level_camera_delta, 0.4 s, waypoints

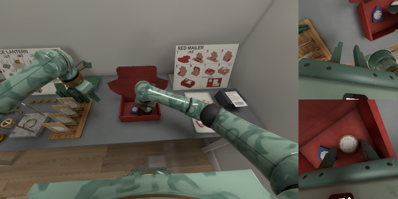R -14 535 335, 5 98 20, 97 1 -26, 66. L -269 389 300, 13 99 9, 84 -6 -54, 30. Base. Head -3 53. Camera 570, 0 80 60, 100 0 0

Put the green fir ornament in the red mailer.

R538420500500502500503 L500500500 B500500500
